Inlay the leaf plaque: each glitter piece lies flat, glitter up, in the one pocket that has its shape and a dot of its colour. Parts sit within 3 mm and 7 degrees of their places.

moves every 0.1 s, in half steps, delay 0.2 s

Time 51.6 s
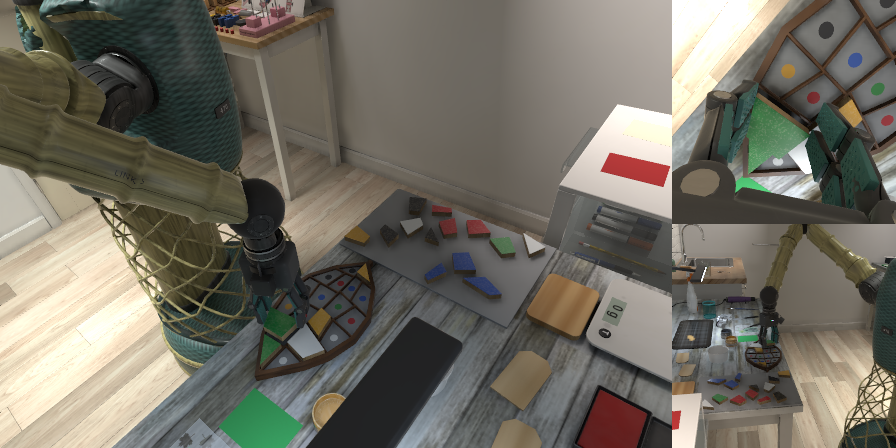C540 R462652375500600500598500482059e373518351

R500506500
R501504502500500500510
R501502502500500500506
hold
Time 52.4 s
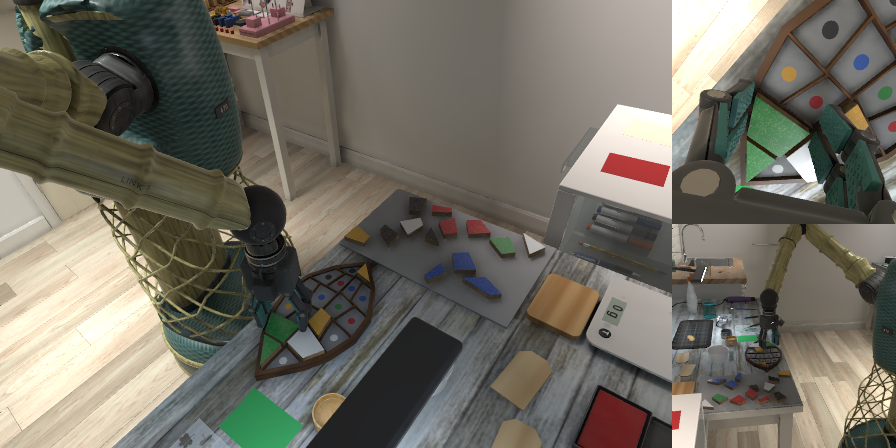C540 R462654375500600500598500482065e374518351

R508480512500496500500
R518480522500488500500e512494504
R535486537500478500500e535496505
R552490555500470500500e564494509
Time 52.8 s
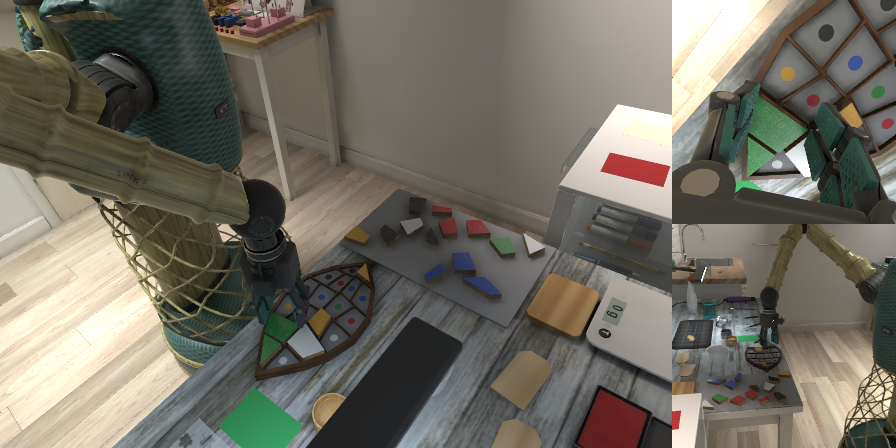C540 R463651376500600500599500484056e374516352

R568494572500460500500e589492515
R577496586500454500500e606494522
R580500591500450500500e610498527
R582500591502450499500e607500530
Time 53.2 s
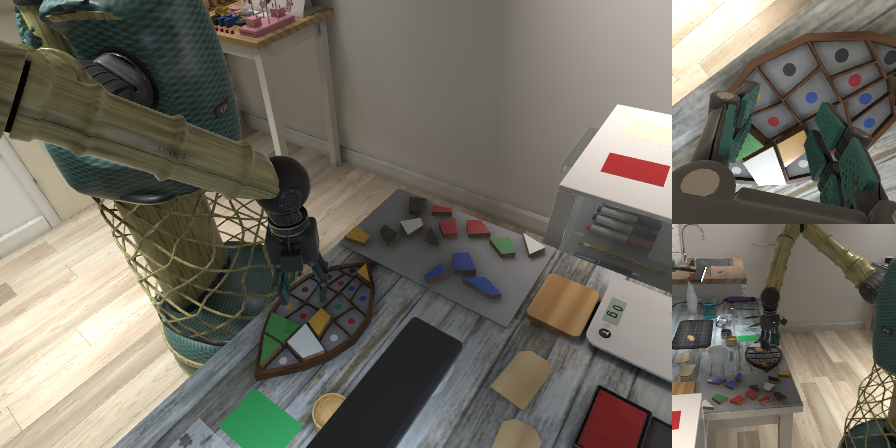C540 R475649389499600500600501510056e393514355

R582500591501450497500e603504532
R582498591501448497500e600508535
R583498593502448499500e598512537
R583500593502450499500e595516540
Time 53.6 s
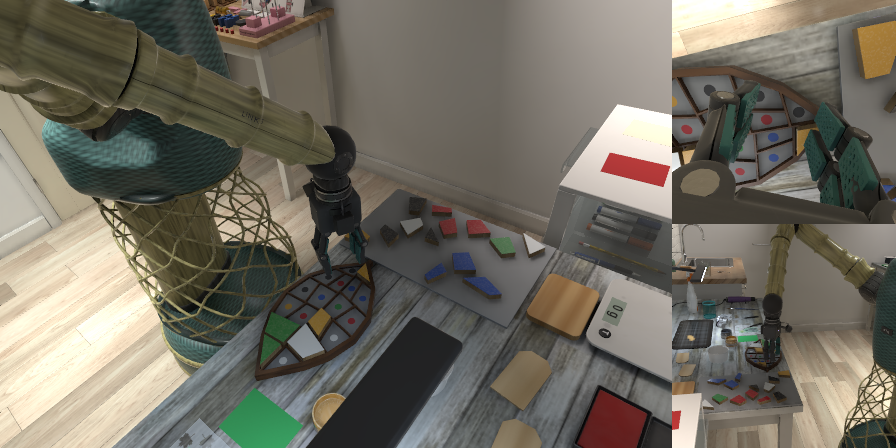C540 R492649409499600499589501546056e416515363

R582500591501450497500e591518542
R582500591501450497500e588522545
R582500591502450499500e586528545
R581502587502450499500
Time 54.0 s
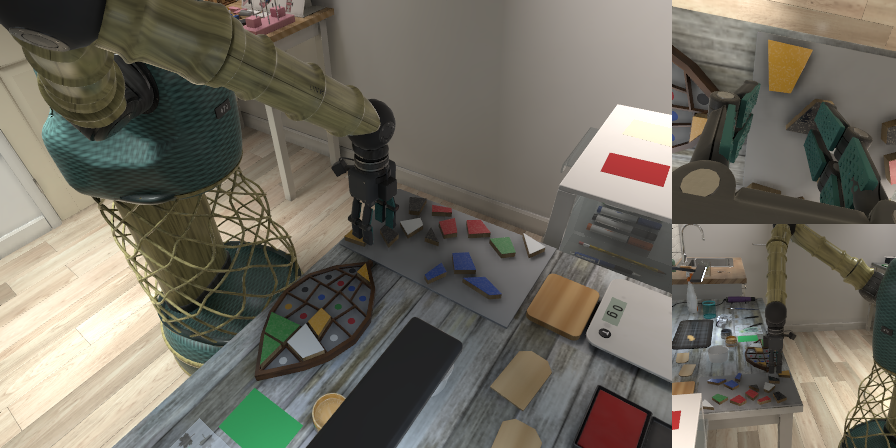C540 R510649428499600499565501576056e437518373

R572504578501456497500
R559508565501464497500
R540512546501474497500
R526516527501484497500
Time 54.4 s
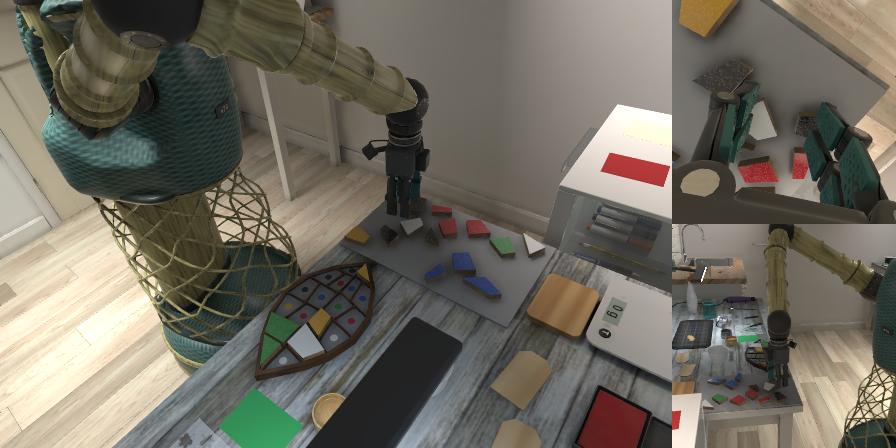C540 R526650446499600499536501593056e453524383

R512510511
R503502503
hold
R500500500500500500500
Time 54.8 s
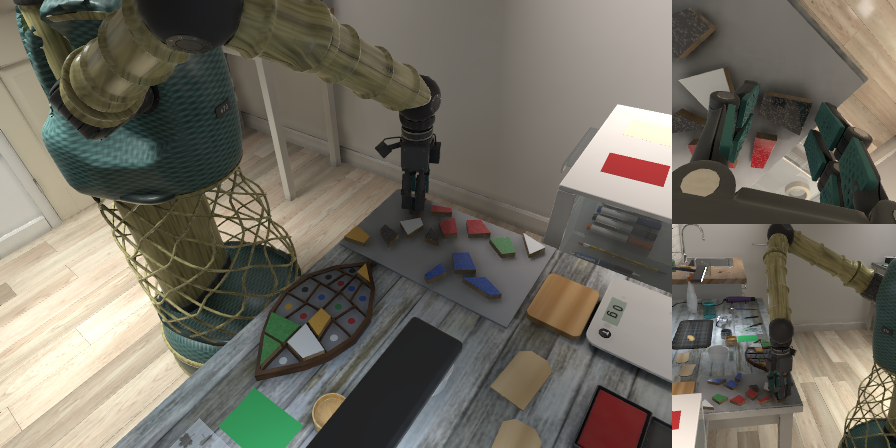C540 R531652451500600500526500596056e457526386

R500502500
R500510500e503512495
R498518501
R499520498
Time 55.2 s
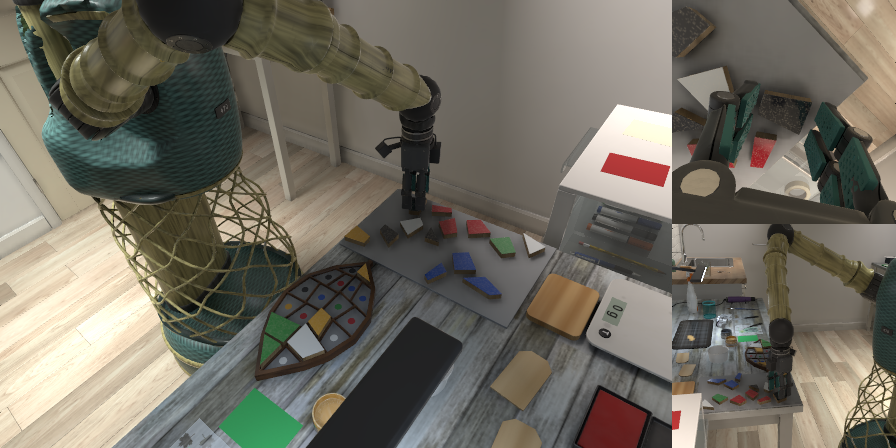C540 R531653451500600500526500597056e458527385

R500516500
R500508500
R500504500500500500489
hold
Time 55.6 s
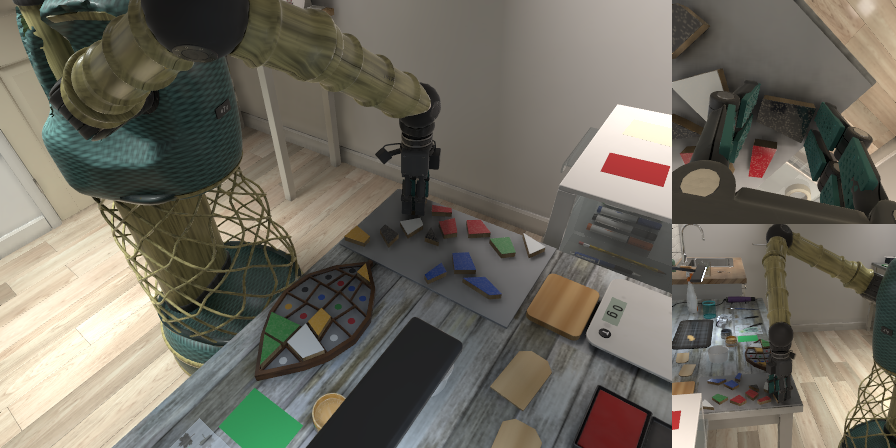C540 R531657451500600500526500596056e459529385

hold
hold
R501498502
R500490500500500500493
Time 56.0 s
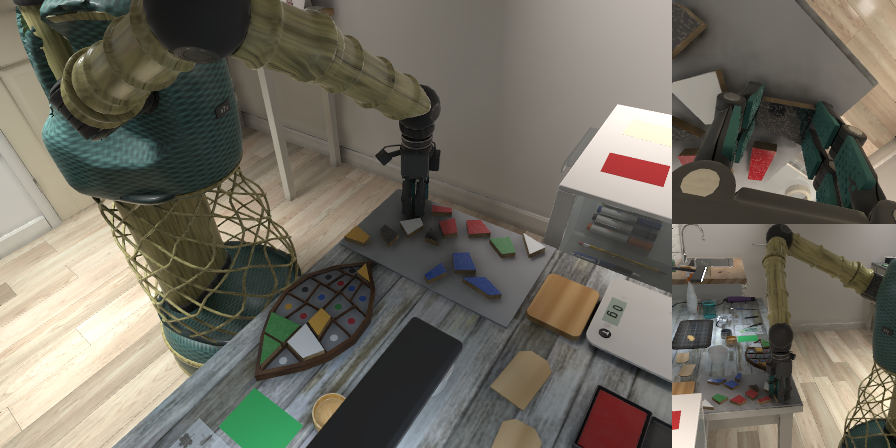C540 R531657451500600500526500596049e459529385

R500482500500500500504
R500474500
R498470501
R495472497500508500500
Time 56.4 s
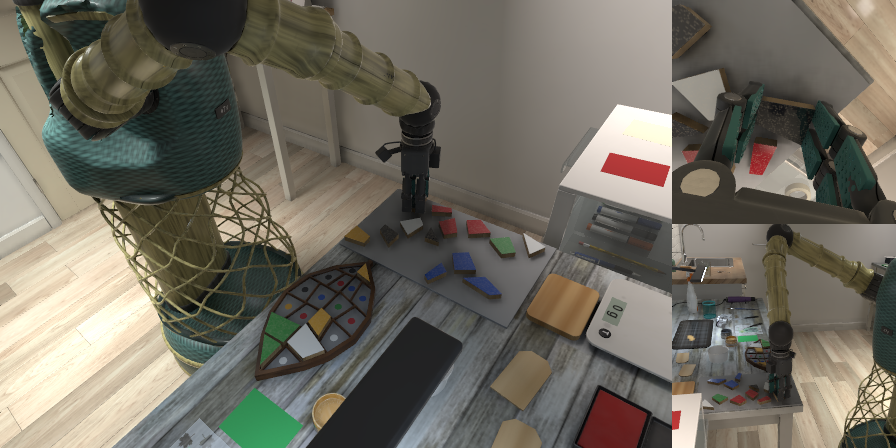C540 R531653451500600500526500596049e458527385

R489476491500518500500
R479482482500532500500e478480490
R470488474500546500500e473476488
R463494464500562500500e468468492
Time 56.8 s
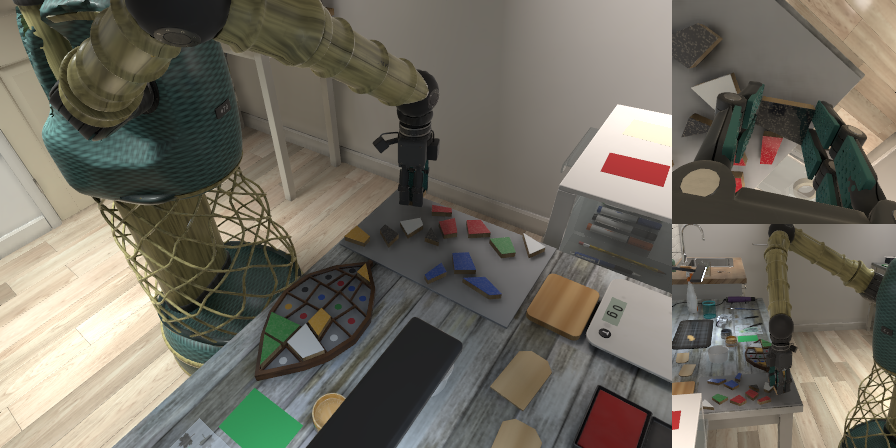C540 R528648449500600500539500592049e453523384

R455498458501574502500e463462495
R452500457501578502500e461462498
R452500457498578501500e462460500
R454498456498578501500
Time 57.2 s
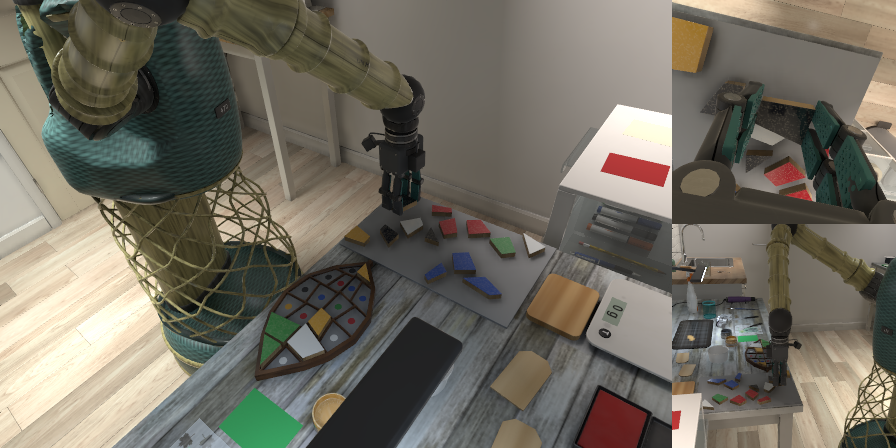C540 R519648440500600501580500560049e445515382

R454498456498578501500
R452500457501578502500
R452500457500578500500e465460509
R454498456498578501500e467460515
